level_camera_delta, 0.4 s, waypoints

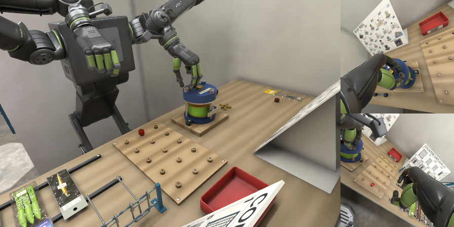R -189 175 548, 0 100 0, 72 0 -69, 13, tips 18 27 106, 18 67 108, 6 43 74, -10 40 66, -22 39 60. L 40 251 643, 0 100 -1, -88 1 47, 19, tips 15 -29 124, 24 -64 125, 7 -64 125, -10 -40 65, -22 -40 58. Base. Camera 408, -3 49 87, 100 7 0

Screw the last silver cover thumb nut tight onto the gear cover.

R499500499500500500501t500499500i500501500m500500500r500500500l500500499 L497509498500422500501t500499500i500500500m500500500r500500501l501501501 B500500500
